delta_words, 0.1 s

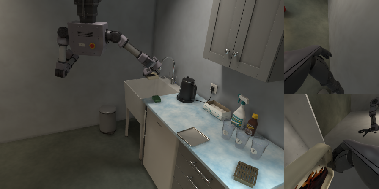R 91 784 2152, -7 65 76, -93 24 -29, 0, tips 15 41 124, 21 56 126, 5 53 124, -11 49 122, -29 50 109. L -805 705 2165, -4 57 82, 73 -54 41, 96, tips 15 12 123, 26 -105 124, 5 -106 125, -16 -106 122, -40 -102 103. Base. Camera 914, 2 43 90, 100 -5 0

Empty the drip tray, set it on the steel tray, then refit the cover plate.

R right 3 down 1 tipaway 0t505534481i498477490m500492496r500500500l500500500 L right 0 B500500500
